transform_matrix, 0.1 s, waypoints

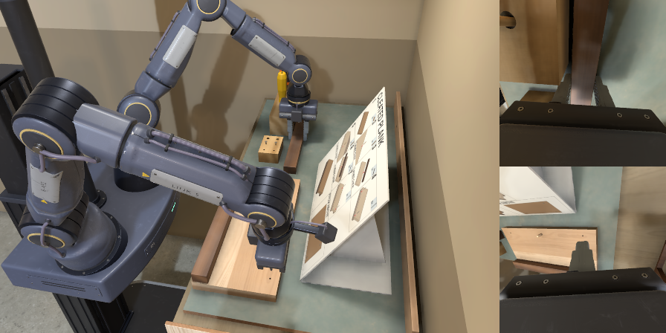R 517 -191 166, 1 31 -95, 0 -95 -31, 0. L 467 411 33, 0 0 -100, 100 0 0, 36. Base. Camera 618 -713 798, -21 76 -61, 97 23 -6
right matrix: 1.000 0.005 0.006 0.517 0.003 -0.951 0.311 -0.191 0.007 -0.311 -0.951 0.166; gripper: 0.000
left matrix: 0.000 1.000 -0.001 0.467 1.000 0.000 0.000 0.411 0.000 -0.001 -1.000 0.033; gripper: 0.036
base: 0.000 0.000 0.000

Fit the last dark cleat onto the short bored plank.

right matrix: 1.000 -0.006 0.002 0.516 -0.006 -0.951 0.310 -0.191 0.000 -0.310 -0.951 0.166; gripper: 0.001
left matrix: 0.007 1.000 -0.003 0.467 1.000 -0.007 -0.004 0.412 -0.004 -0.003 -1.000 0.048; gripper: 0.026
